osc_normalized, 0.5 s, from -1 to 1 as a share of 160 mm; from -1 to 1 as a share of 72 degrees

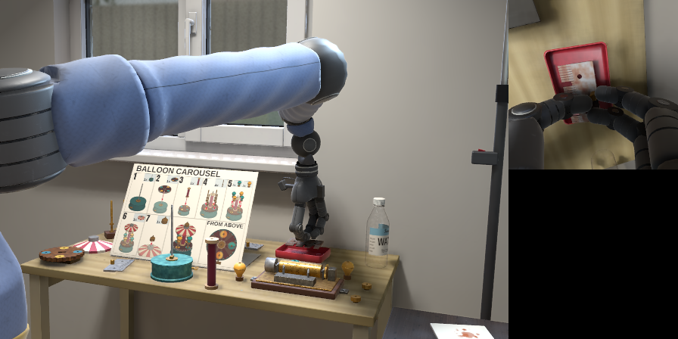R 1031 -277 50, 13 -2 -99, 98 -18 13, 0, tips 0 -13 160, 15 11 162, -15 3 157. Camera -419 -803 446, 89 43 -14, 43 -90 2

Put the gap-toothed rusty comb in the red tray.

[0.001, 0.000, -0.186, -0.004, -0.033, -0.003, 1.00, 0.000, 0.000, 0.000, 0.000, 0.000, 0.000, 0.000, 0.000, 0.000]
